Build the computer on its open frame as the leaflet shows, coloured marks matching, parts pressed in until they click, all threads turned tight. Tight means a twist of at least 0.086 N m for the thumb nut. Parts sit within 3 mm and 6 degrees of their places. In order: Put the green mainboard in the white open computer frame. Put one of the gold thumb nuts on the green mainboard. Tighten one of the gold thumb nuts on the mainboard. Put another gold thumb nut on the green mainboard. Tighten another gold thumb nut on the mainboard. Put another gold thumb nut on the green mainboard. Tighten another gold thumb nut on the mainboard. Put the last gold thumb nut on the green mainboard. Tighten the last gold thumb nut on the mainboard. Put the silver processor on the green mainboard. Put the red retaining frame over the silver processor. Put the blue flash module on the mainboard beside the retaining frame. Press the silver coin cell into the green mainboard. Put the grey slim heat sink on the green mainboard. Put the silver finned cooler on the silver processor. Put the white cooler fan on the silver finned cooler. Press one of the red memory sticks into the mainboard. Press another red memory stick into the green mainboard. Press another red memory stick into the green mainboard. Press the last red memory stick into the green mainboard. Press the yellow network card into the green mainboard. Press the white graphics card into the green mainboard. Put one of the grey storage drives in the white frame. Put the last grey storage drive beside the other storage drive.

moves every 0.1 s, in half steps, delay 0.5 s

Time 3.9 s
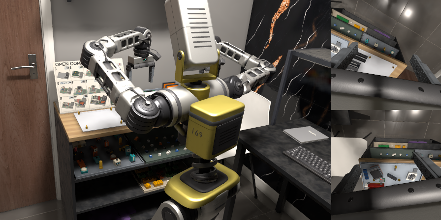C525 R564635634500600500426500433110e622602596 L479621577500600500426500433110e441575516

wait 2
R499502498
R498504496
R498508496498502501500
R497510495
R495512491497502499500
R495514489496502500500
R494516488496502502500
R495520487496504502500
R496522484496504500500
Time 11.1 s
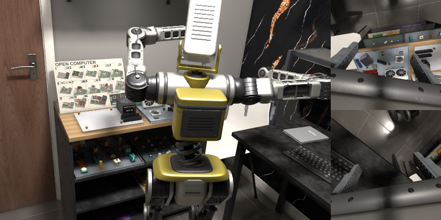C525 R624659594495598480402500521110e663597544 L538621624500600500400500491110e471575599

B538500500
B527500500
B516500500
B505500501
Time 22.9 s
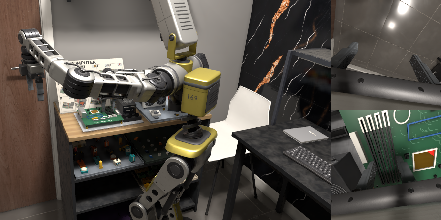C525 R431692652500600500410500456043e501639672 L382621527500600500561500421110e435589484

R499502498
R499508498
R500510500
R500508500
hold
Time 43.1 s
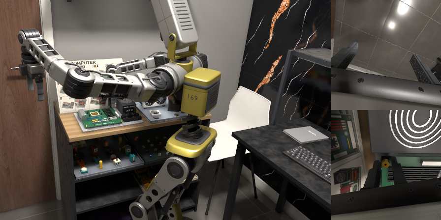C525 R433692670500600500573500431023e502621682 L382621527500600500561500421110e435589484

R500500500500392500500
R500500500500392500500e500494500
R500500500500392500500
R500500500500390500500
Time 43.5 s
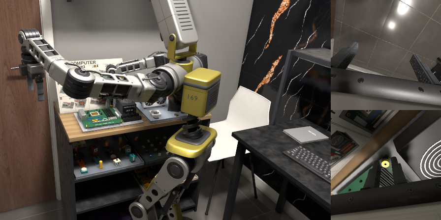C525 R433692670500600500600500507023e502620682 L382621527500600500561500421110e435589484

R500500500500390500500e498494501
R500500500500416500500
R500500500500460500500
R500500500
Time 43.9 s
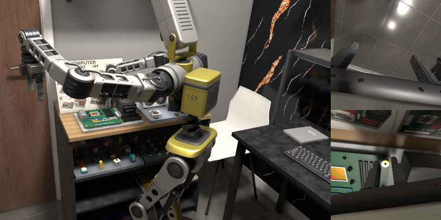C525 R433692670500600500562500578023e502620682 L382621527500600500561500421110e435589484

hold
hold
R500500500500502500495
hold
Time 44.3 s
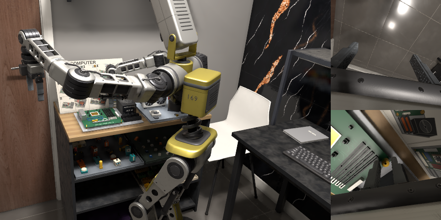C525 R433692670500600500502500600023e501619682 L382621527500600500561500421110e435590484

hold
R500500500500500500495
hold
R500500500500500500495
hold
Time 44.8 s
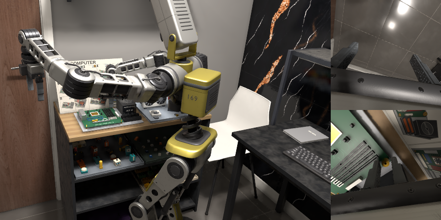C525 R433692670500600500498500600021e501619682 L382621527500600500561500421110e435590484

hold
R500500500500524500500
R500500500500568500500
R500500500500598500500
R500500500500606500500e500498500
R501500502500608500500
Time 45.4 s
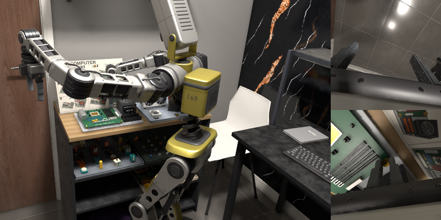C525 R433692670500600500498500600015e501619682 L382621527500600500561500421110e435590484

R501500502500610500500
R501500502500610500500
R501500502502608499500e500498500
R501500502502608499500
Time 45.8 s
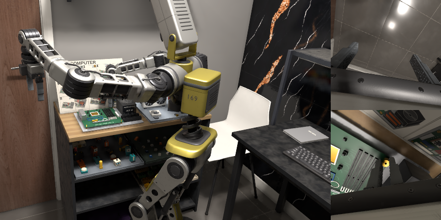C525 R433692670500600500541500591015e501620682 L382621527500600500561500421110e435590484

R501500502500608500500
R501500502500610500500
R501500502500610500500e500500500
R503500501500608500500
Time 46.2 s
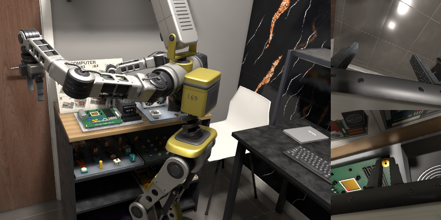C525 R433692669500600499591500541015e502620682 L382621527500600500561500421110e435589484

R503500501499608498500
R503500501499608498500
R503500501499608498500e500500500
R503500501500610500500
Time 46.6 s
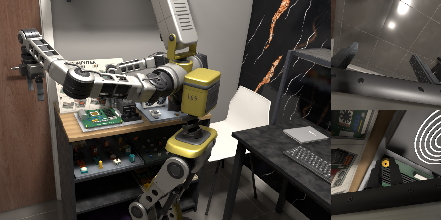C525 R432692669499600500587500451015e502621682 L382621527500600500561500421110e435589484

R503500501500610500500
R503500501499608498500
R503500501499608498500e499502498
R503500501499608498500
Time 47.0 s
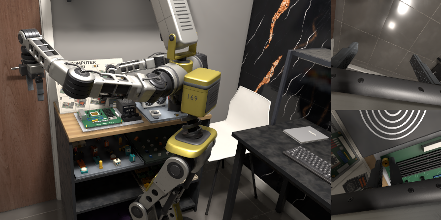C525 R432692670499600500524500403015e502622682 L382621527500600500561500421110e435589484

R502500499500608500500
R502500499500608500500e503504501
R502500499500608500500
R502500499500610500500
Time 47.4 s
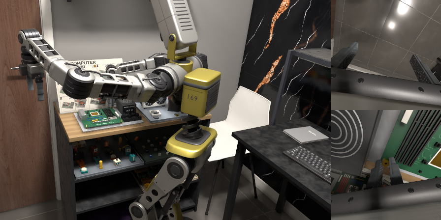C525 R432692670499600500453500412015e502623682 L382621527500600500561500421110e435589484

R502500499500610500500e500502500
R502500499500608500500
R502500499500608500500
R502500499500584500500
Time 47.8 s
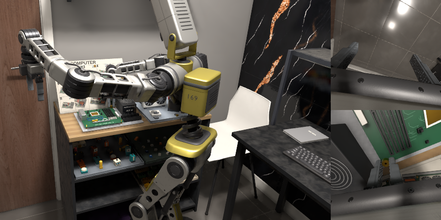C525 R432692670500600500403500475015e502624682 L382621527500600500561500421110e435589484

R500500500500540500500
hold
hold
R500500500500500500510
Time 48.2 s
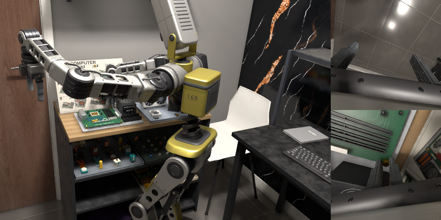C525 R433692670500600500422500563015e503625682 L382621527500600500561500421110e435589484

R500500500500500500508
hold
hold
R500500500500492500500
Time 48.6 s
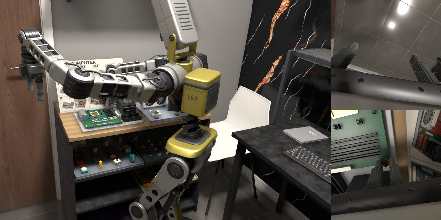C525 R433692670500600500451500587015e503626681 L382621527500600500561500421110e435589484

R500500500500454500500e496488502
R500500500500412500500
R500498500500394500500
R500500500499392498500
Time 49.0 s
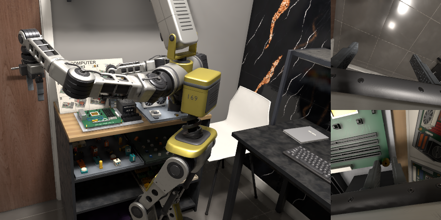C525 R433692670500600500451500587023e503626681 L382621527500600500561500421110e435589484

R500500500500392500500
R500500500500392500500e501494502
R500500500500392500500
R500500500500392500500
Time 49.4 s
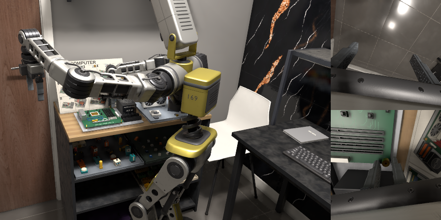C525 R433692670500600500432500573023e503624682 L382621527500600500561500421110e435589484

R500500500500392500500e496488502
R500500500500392500500
R500500500500390500500
R500500500500390500500
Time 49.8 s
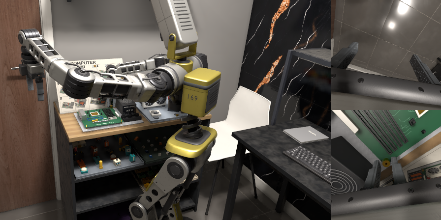C525 R433692670500600500401500489023e503624682 L382621527500600500561500421110e435589484

R500500500500392500500
R500500500502392499500e497492499
R500500500502392499500
R500500500500392500500
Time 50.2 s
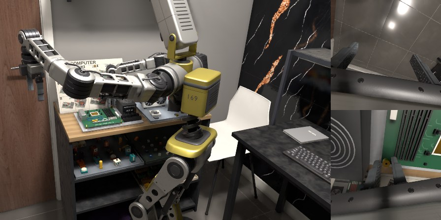C525 R433692670500600500441500420023e502622682 L382621527500600500561500421110e435589484

R500502500499392498500
R500500500500392500500e498492501
R499498498500392500500
R500498500500390500500
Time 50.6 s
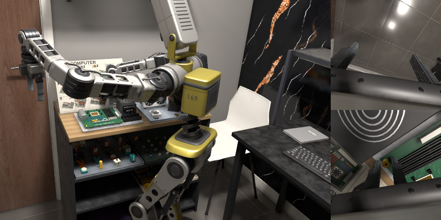C525 R433692670500600500509500400023e502621682 L382621527500600500561500421110e435589484

R500500500500390500500
R501502502500392500500e498494501
R500500500500392500500
R500498500500392500500
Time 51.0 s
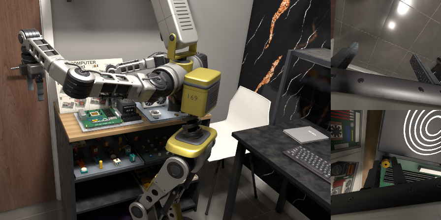C525 R433692670500600500585500448023e502621682 L382621527500600500561500421110e435589484

R500500500500392500500
R500502500500392500500e500496500
R500500500500392500500
R500498500500398500500
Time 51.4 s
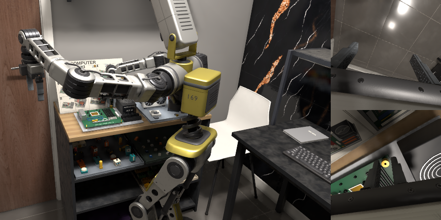C525 R433693670500600500596500528023e502620682 L382621527500600500561500421110e435589484

R500500500500436500500
hold
hold
hold
